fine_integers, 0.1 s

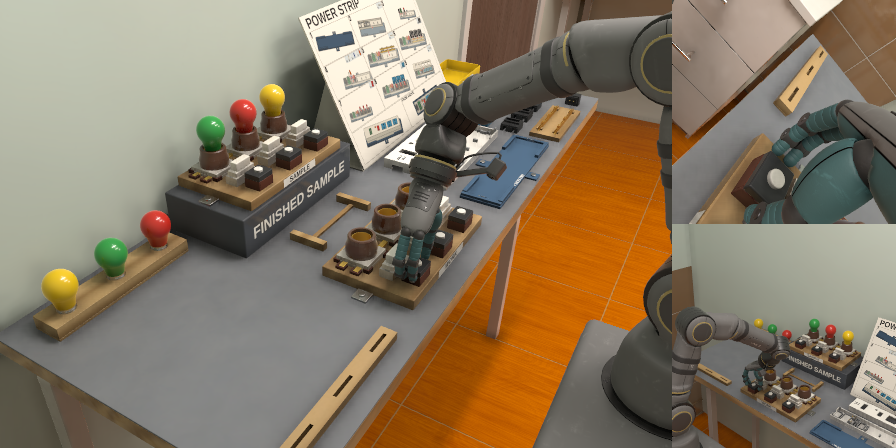R 401 7 45, 1 -1 -100, 0 100 -1, 43, tips 12 12 105, 20 67 105, 5 67 105. Base. Camera 119 680 578, 44 -71 -54, -85 -53 0
40108,667,4457,-26,31310,-116,4279,1247,1177,10473,1972,6688,10525,517,6743,10525,0,0,0

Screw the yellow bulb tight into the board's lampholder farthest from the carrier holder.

40082,702,4536,-30,31309,-115,4173,1242,1212,10472,1972,6646,10525,516,6701,10523,-13,-11,0
